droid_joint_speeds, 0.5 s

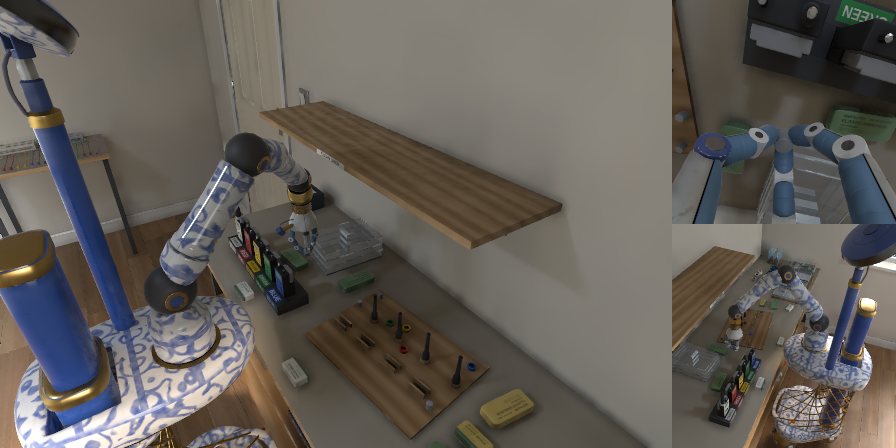R joints 0 36 34 101 -27 50 -28, 489 202 155, 3 0 -100, 27 96 0, 10, tips 0 -14 146, 11 7 146, -10 6 146. Torso joints 529. Base. Camera 15 -806 915, 43 74 -51, 86 -52 -2

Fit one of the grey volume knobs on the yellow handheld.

[-0.40, -0.09, 0.10, -0.04, 0.07, 0.16, 0.57, 1.00, 0.000, 0.000, 0.000, 0.000, -0.001, -0.002, 0.000, 0.000, 0.000, 0.000, 0.000, 0.000, 0.000]
